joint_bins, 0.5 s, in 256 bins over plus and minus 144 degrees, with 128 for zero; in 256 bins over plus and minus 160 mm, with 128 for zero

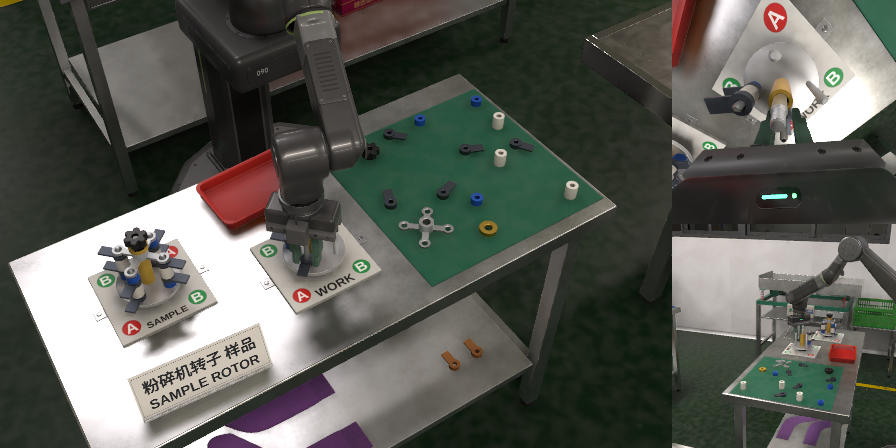R joints 17 64 58 0 58 29, 655 -255 768, -1 0 -100, 73 69 0, 22. Torso joints 413. Base. Camera 1450 -664 1802, -59 35 -73, 54 84 -3

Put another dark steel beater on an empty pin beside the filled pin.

128 129 128 128 127 128 38 128 128 128 128
